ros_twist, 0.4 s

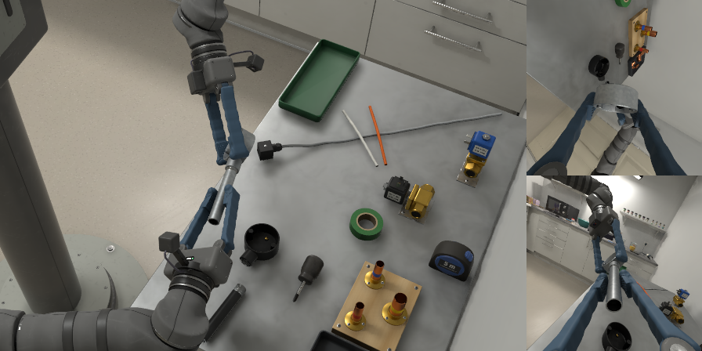R 557 -87 158, -9 100 0, 84 7 54, 19. L 537 9 157, 49 -67 -56, 46 -34 82, 60. Camera 814 -728 1118, -17 58 -79, 94 33 4

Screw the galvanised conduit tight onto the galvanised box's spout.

right_twist: {linear: {x: 0.000, y: 0.000, z: 0.000}, angular: {x: -0.05, y: 0.50, z: 0.00}}
right_gripper: {position: 0.001}
left_twist: {linear: {x: 0.000, y: 0.000, z: 0.000}, angular: {x: 0.00, y: 0.00, z: 0.00}}
left_gripper: {position: 0.050}
